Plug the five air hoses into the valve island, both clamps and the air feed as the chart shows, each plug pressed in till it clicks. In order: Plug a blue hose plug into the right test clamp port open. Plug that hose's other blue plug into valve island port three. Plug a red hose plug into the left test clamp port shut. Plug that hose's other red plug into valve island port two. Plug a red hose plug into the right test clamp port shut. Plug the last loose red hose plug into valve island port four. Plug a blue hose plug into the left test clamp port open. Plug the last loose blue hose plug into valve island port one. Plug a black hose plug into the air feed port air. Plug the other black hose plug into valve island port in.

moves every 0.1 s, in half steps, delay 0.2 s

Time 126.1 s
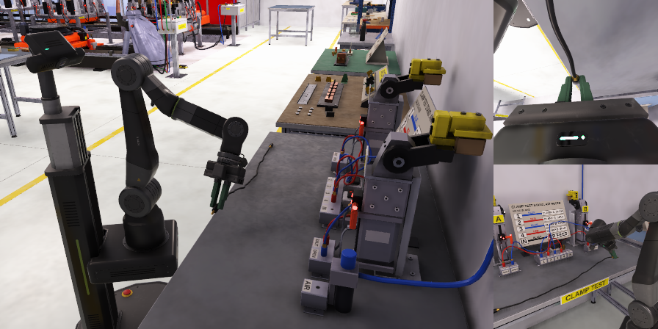C525 R478661510476586455588500453014e413574565

R534468458519526485500
R534468458518526483500
R534468458517528481500
R535470460517528481500
R534468458514528481500
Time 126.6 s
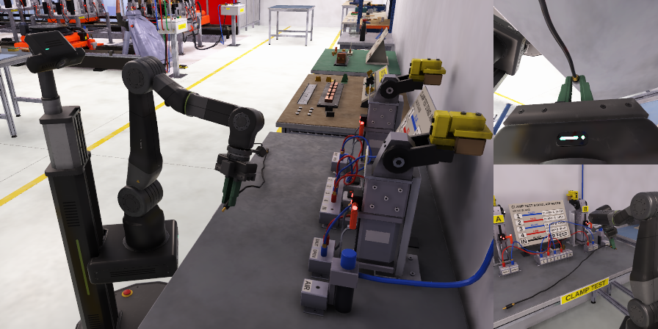C525 R488650497481596481571500429014e425575559

R534468458514528481500
R534468458513526479500
R535468460513526479500
R535468460513528477500
R534472458510528476500
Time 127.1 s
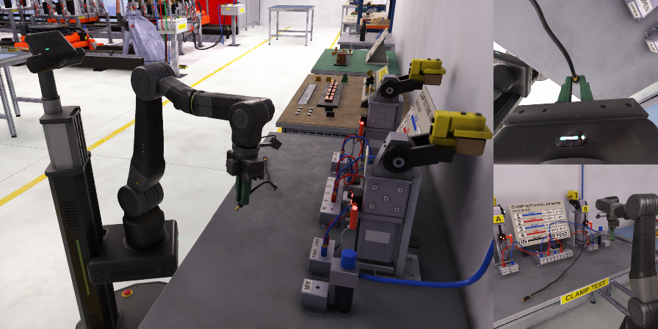C525 R497643486495600496552499415014e431578551

R534474458510526476500
R536476457509526475500
R538482456506528474500
R538486456506528474500
R541492454504528475500
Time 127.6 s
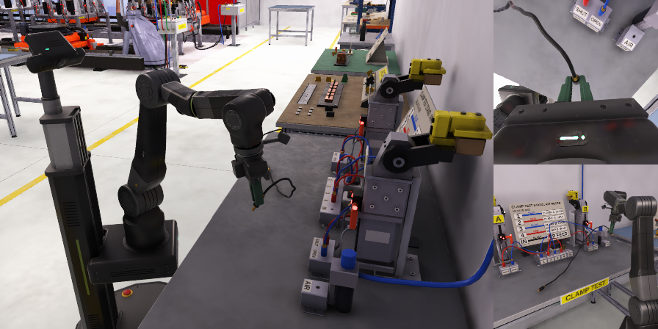C525 R508636474518598505528500404014e436581543

R542498452502526474500
R544506451502526474500
R544514448501528472500
R547524444499528473500
R549532443497526474500
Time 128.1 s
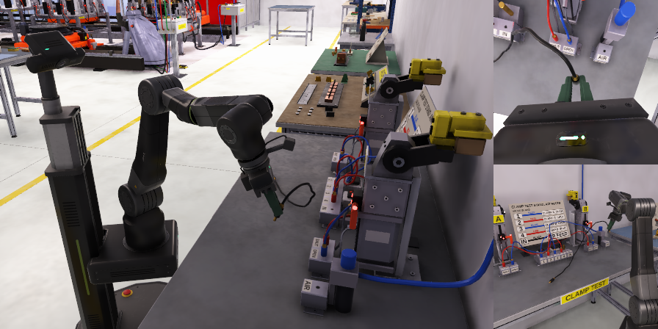C525 R520636460542591500502500400014e439583536

R553542443496526472500
R552546441494526473500
R549550443493526474500
R544552451493522479500
R530552467494516485500
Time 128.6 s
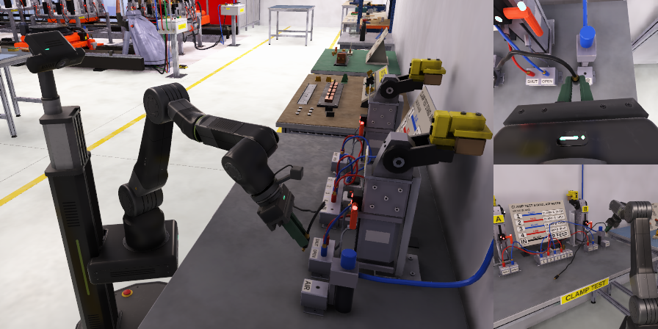C525 R534647444561578485476500403014e444588529

R517550481495510491500
R505538493
R500524500499502498500
R499512503
R499506503
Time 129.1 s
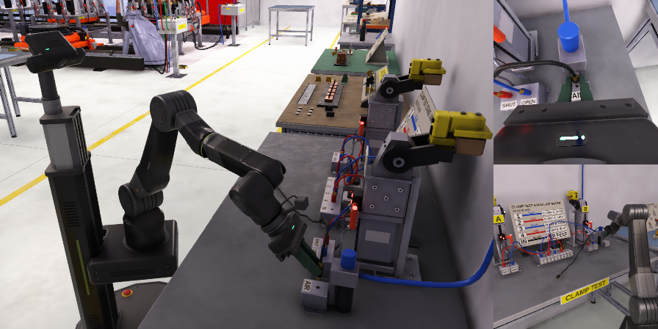C525 R540659437566571475466499406014e449592524

hold
hold
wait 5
R496496502
hold
hold
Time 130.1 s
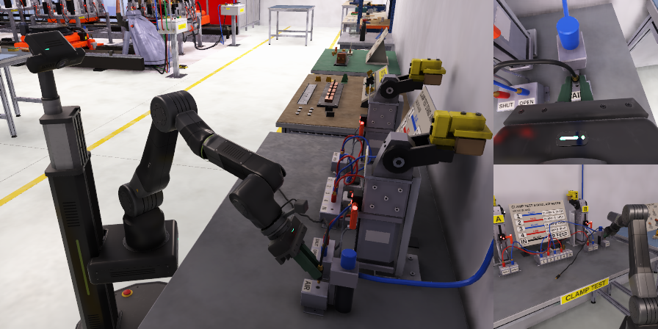C525 R540661437566571475466499406014e449592524

hold
R498508501501500497500
R496516502
R496518502501500497500
R499516503
R498518501
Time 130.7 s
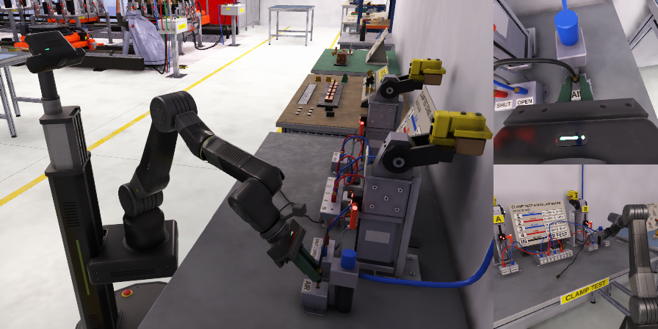C525 R540663437567570476466500406014e449592524

R499518503
R499524503502500504500
R499524503503500505500
R501530502504500507500
R501534502
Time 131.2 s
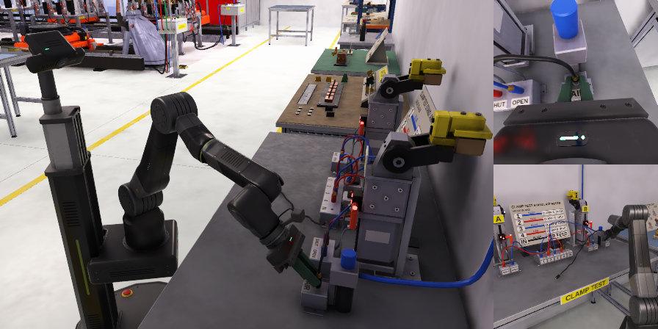C525 R540667437568569475465500406014e450593523

R499528503
R499526503
R499516503503498505500
R499504503502498504500
R497498504501500502500
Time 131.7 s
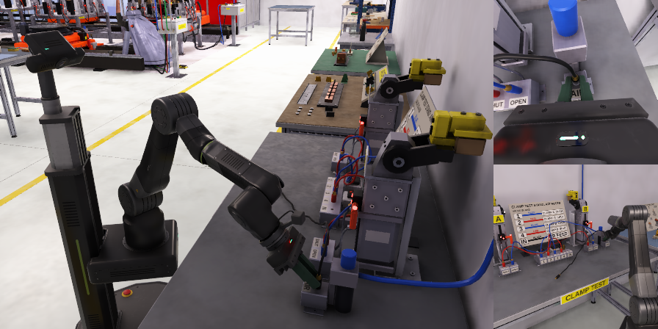C525 R540668437568569475465500406014e450593522

R497494504500500500500
hold
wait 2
R497494504499500498513
hold
hold
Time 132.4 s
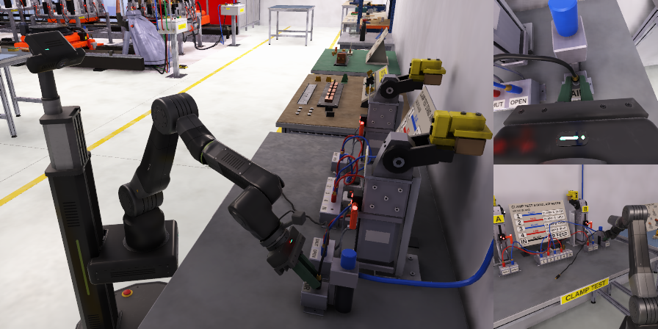C525 R540668437567570476466500406014e450593523

hold
hold
hold
hold
R498498501
hold
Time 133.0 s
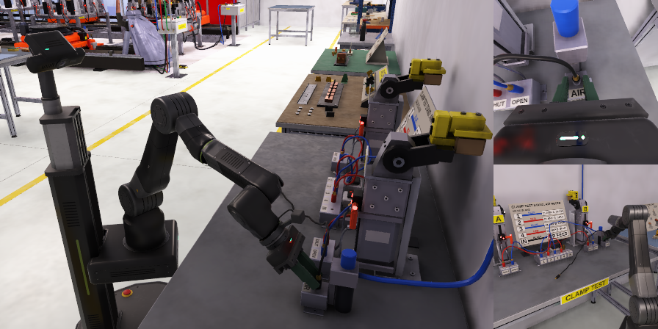C525 R540667437568569476466500406027e450593523

hold
R479480507501500506500
R461458517505500513513
R450444537509504520500
R447444557510506526500
R462458580511512528500
R481478597514518529500
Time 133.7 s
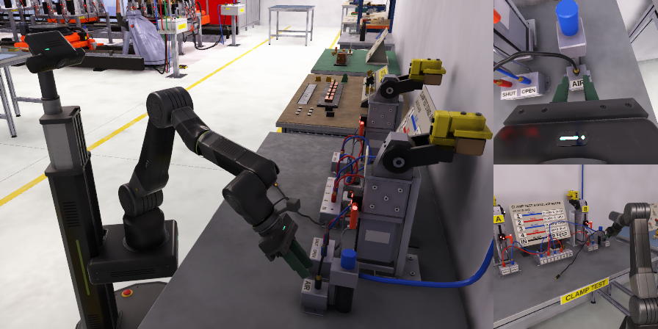C525 R532658442559578478464501407033e444587530

R493490607514520529500
R496494609514520529500
R497494611515520528500
R497494611517520527500
R497496611520520528500
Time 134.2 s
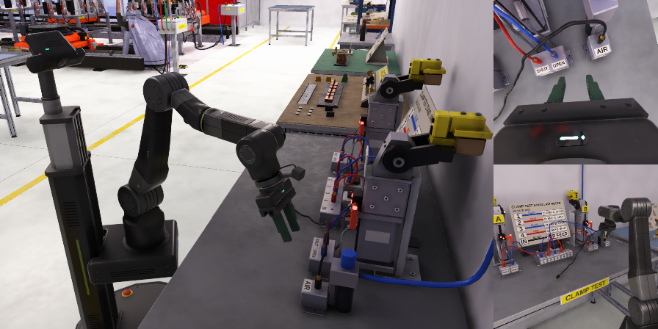C525 R527653466535592480450500413040e442582542

R497498611521520525500
R496502612521520525500
R496504612522520524500
R497506611524520523500
R497508611524518523500
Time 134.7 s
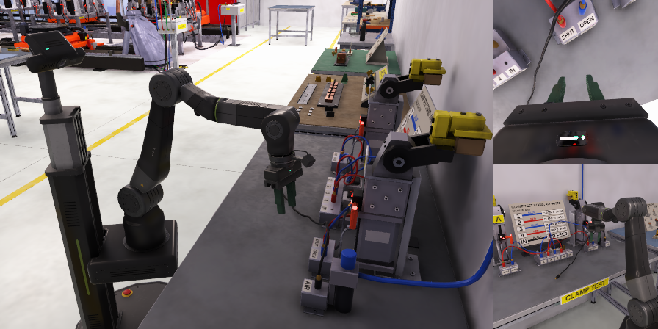C525 R526653496509599493434500424040e444582551

R496512612523518521500
R496514612525520520500
R496514612527522520500
R497516611528520519500
R496518612529520516500
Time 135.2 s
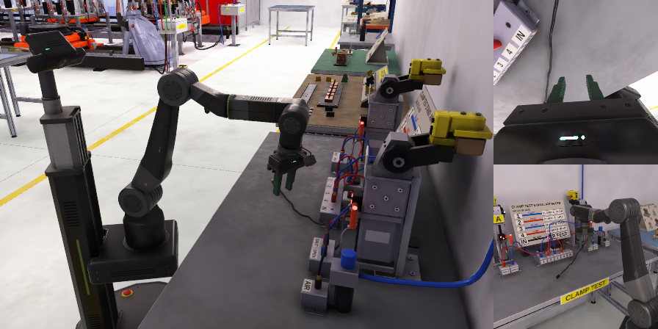C525 R526655526489598514421500438040e449583556

R496520612529520516500
R496520612529520516500
R497522611529520516500
R496522609530520513500
R496522605531520510500
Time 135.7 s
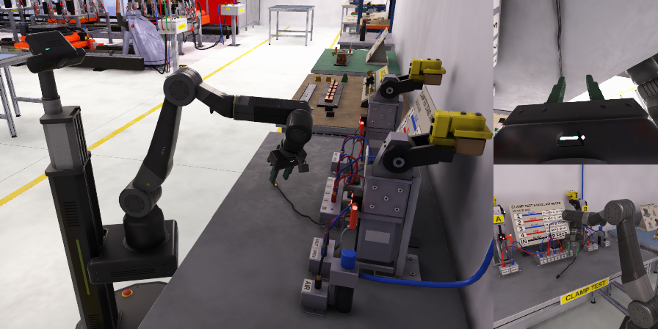C525 R525660556479589541411500454040e452584560

R495518590525518509500
R496514571520514507500
R498510549515510503500
R499506530510506501500
R497502515
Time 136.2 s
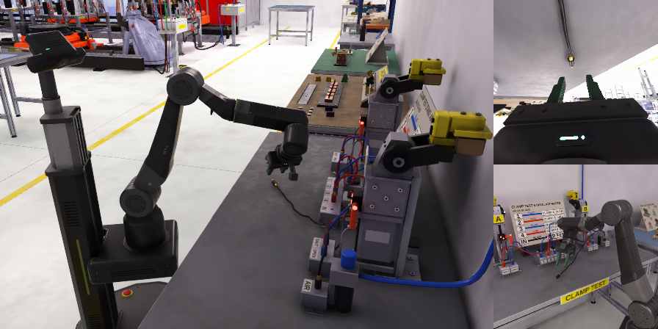C525 R524666581479574564405499470040e453584563

R499500507
hold
hold
hold
hold
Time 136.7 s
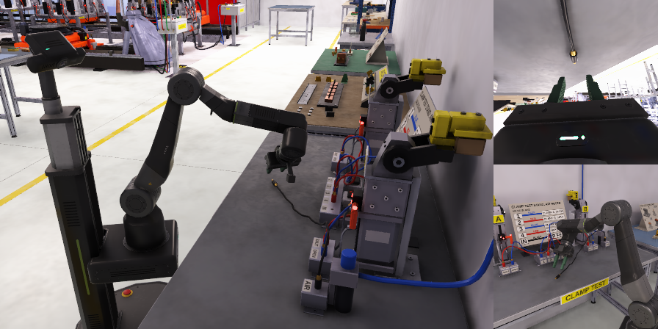C525 R524667585480571568404500472040e453584563

hold
hold
hold
R497500499
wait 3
R497520499502502499486
R498542501
R498550501
R498548501
R499534498
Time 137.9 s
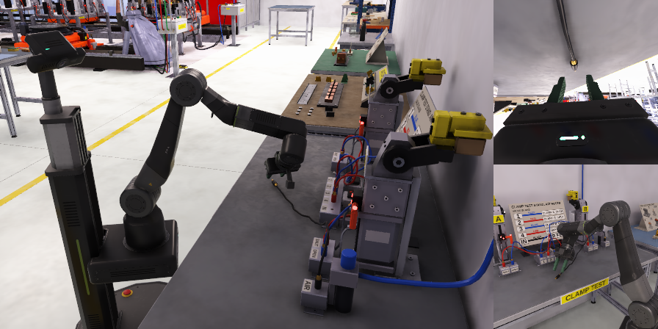C525 R524673585481570569404500473040e455585563

R497516499
R498504501
hold
R498500501500500500474
hold
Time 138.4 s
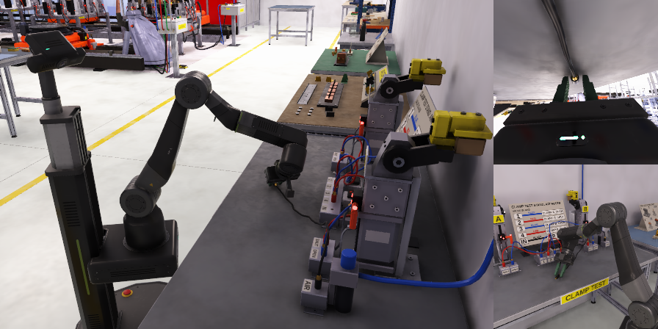C525 R524680585481570569404500473026e459587563

hold
hold
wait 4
R498474501492498498500
R499446498484494495500
R502424495477490492500
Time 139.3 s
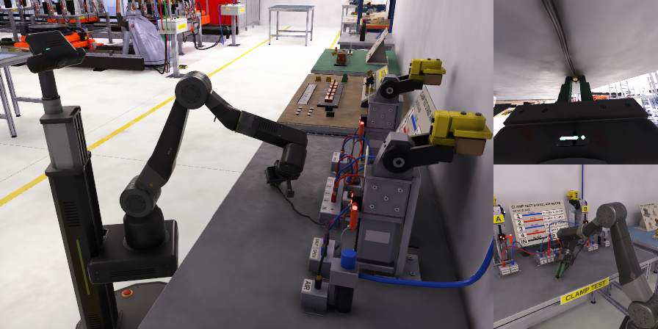C525 R524680585481570569404500473014e459587563

R505418488475486491500
R509426479471482489500
R515442469471482489500
R518454463473480488500
R519462460474480487500
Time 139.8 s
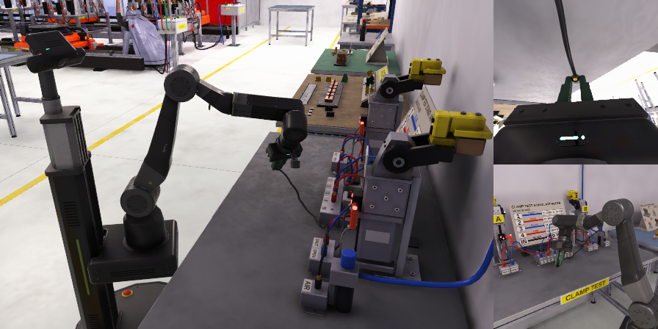C525 R526661582481585550407501463014e449582567

R521464459473480485500
R522462456473480485500
R520462457475480484500
R519462460474478482500
R521462459475478480500
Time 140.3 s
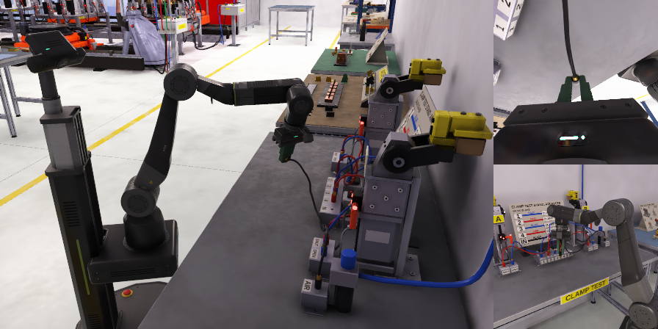C525 R532649570487597521417500444014e448582569

R520464457478480480500
R522466456478480480500
R522470456477480479500
R522474458479480478500
R523476455480480477500
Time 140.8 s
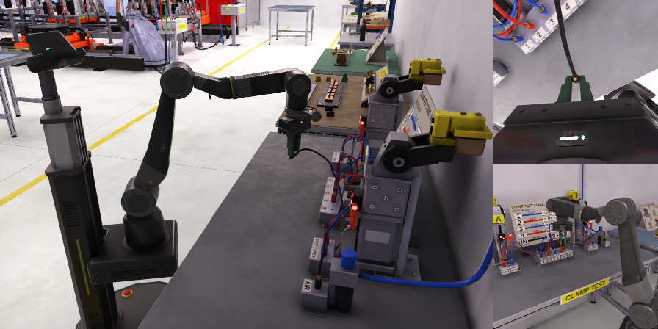C525 R538640559501600500429500430014e445581569

R525482454481480474500
R527490453481480474500
R529496452483480473500
R531506453486480474500
R533518452486480474500
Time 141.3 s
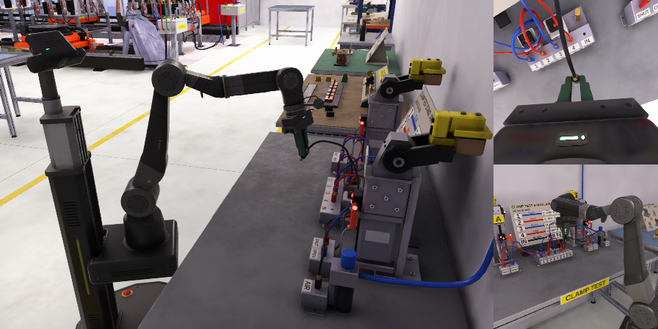C525 R545635547525595484444500417014e439579568

R536530450485482472500
R540544448486482471500
R542554447488480470500
R539558451492482473500
R532558459494486476500
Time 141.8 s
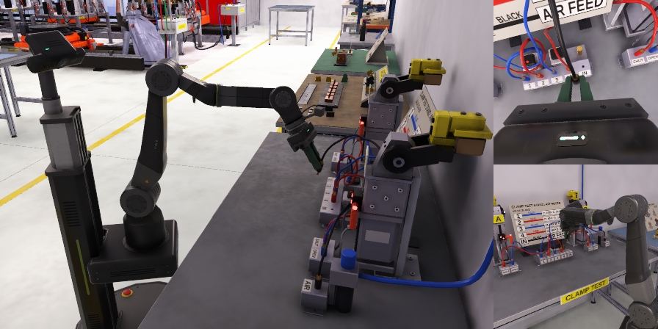C525 R557643531554581478463500407014e438578564

R520556473496492484500
R510550485498496492500
R503536494498498496500
R499524498
R496510502
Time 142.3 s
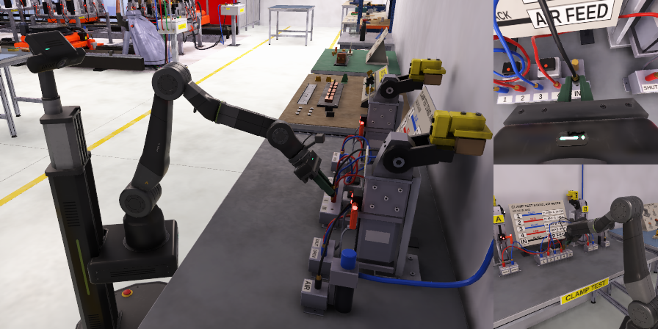C525 R564657523567571481472500404014e443580562

R498504501502500499500
R498502501
R498500501
hold
hold
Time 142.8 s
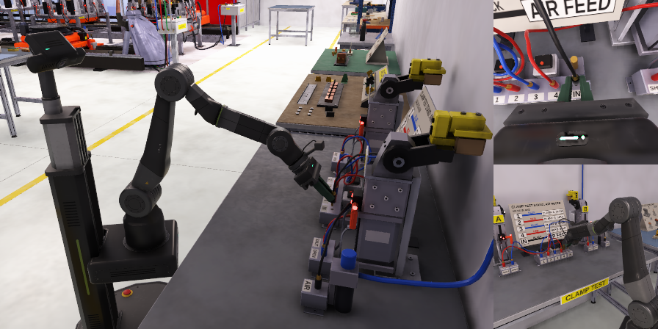C525 R564661523568571481472501404014e445581561

hold
R498506501499500498500
R501516502496500497500
R501518502
R499518503
R498516501
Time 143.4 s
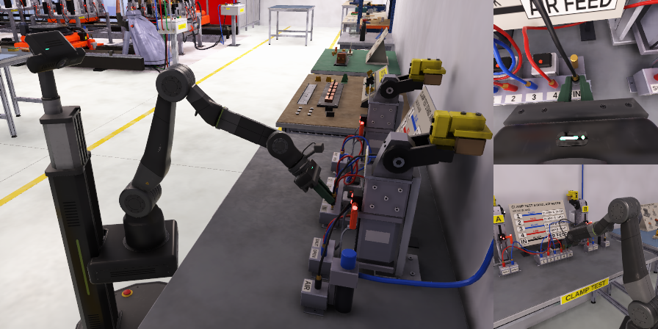C525 R564663523569570480472500404014e446581561

R498518501
R498524501502500504500
R500526500503500505500
R500530500502500508500
R500536500502500508500
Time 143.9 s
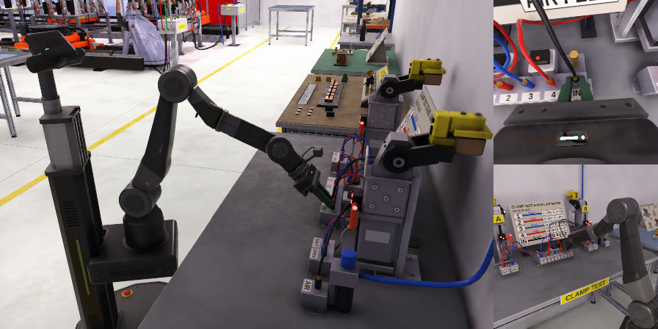C525 R564666523569569480473500404014e447582561

hold
hold
R498516501501500506500
R498506501502500504500
R498500501501500502500
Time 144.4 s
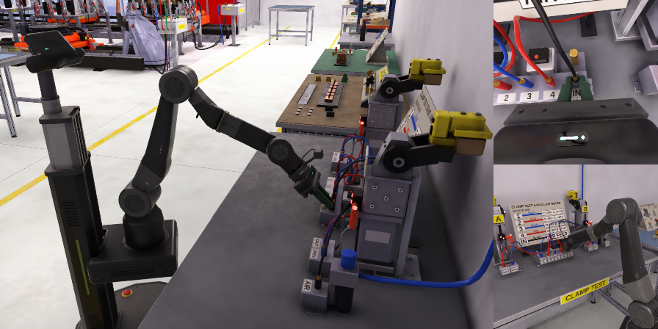C525 R564668523569570480473500404014e448582561

R498494501500500500500
hold
hold
hold
R498494501499500498512
hold
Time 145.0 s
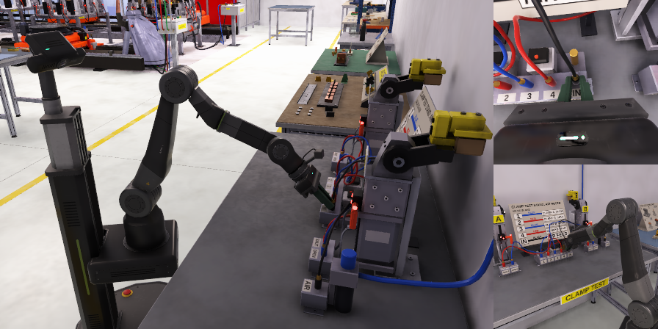C525 R564668523568570480473500404014e448582561

hold
hold
hold
hold
hold
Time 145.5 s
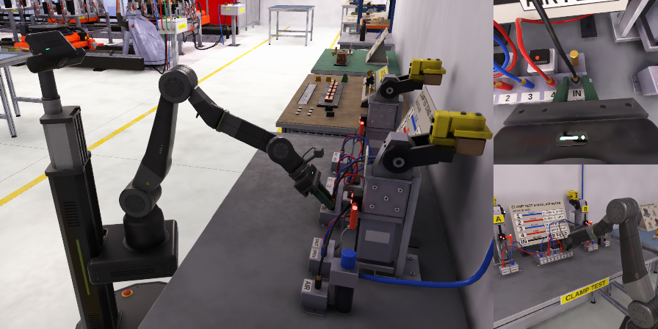C525 R565667523569570480473500404026e448582561

hold
R481484506
R463464511
R447446516
R436438517502500504533
R431434520503500510500
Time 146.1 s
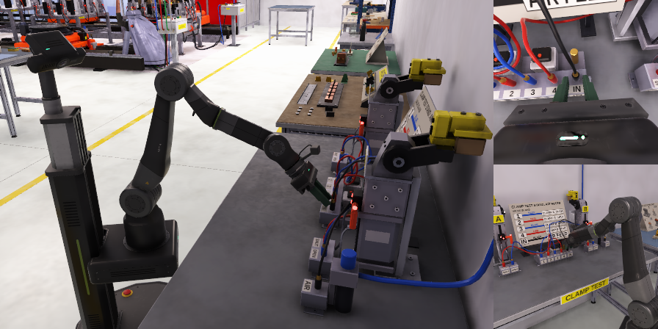C525 R561663524569570480473500404026e443580562

R431438520503500514500
R441448517505500518500
R451458515506500519500
R467472511503500514500
R481484506502500508500
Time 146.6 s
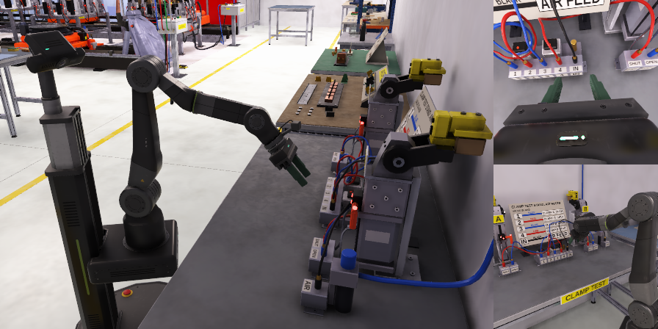C525 R542646529561577483473500404059e421575565

R492494502
hold
hold
hold
hold
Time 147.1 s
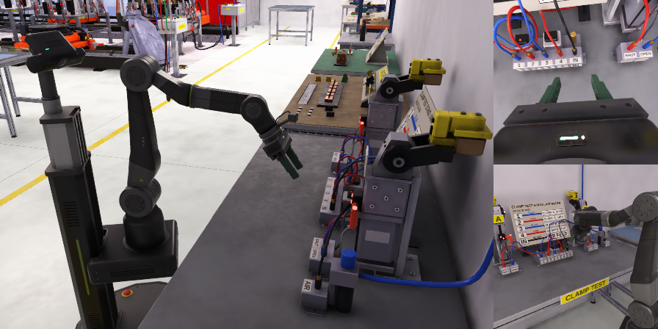C525 R538643531557581484473500404059e419574565

hold
hold
R501500502
hold
hold
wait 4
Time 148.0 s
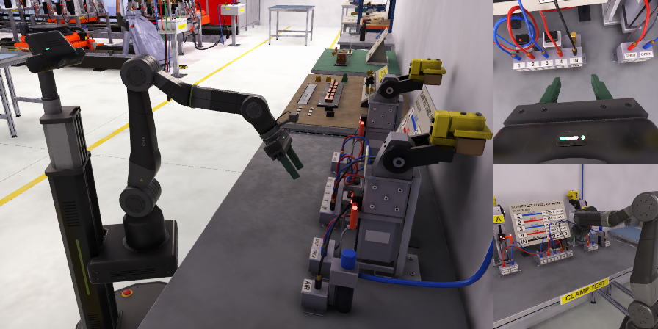C525 R539643531557581484473500404059e419574565

hold
hold
hold
hold
hold
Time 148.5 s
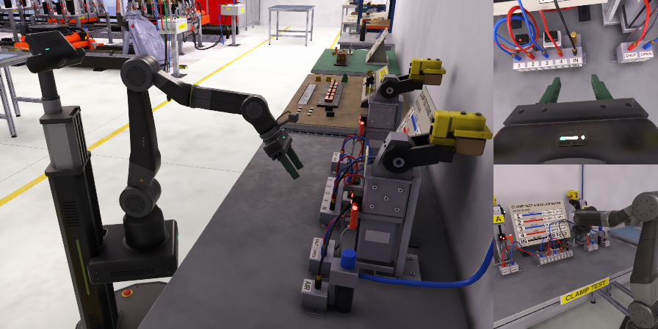C525 R539643531557581484473500404059e419574565

done
